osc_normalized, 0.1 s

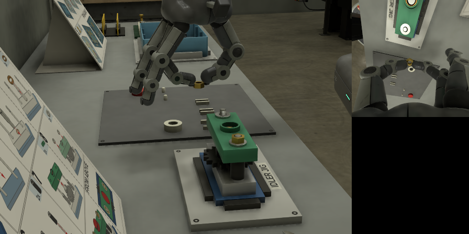R 438 193 992, 1 0 -100, 91 42 1, 9, tips 0 -19 158, 30 95 176, 0 14 160, -30 99 175. Camera 372 994 1231, 12 -93 -35, -99 -12 -2

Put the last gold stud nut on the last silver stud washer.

[-0.078, 0.105, 0.011, 0.001, -0.001, 0.113, 1.00, 0.000, 0.000, 0.000, 0.000, 0.000, 0.000, 0.000, 0.000, 0.000, 0.000, 0.000, 0.000]
